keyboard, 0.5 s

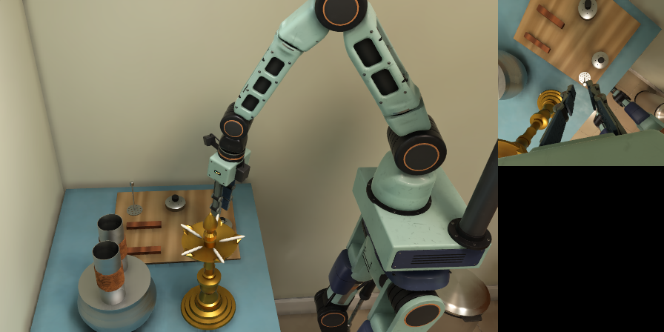R -17 873 954, -11 99 6, 54 1 84, 29. Base. Camera 1053, 4 61 79, 100 -6 0

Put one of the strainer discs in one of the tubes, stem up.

> d6 f14 w4
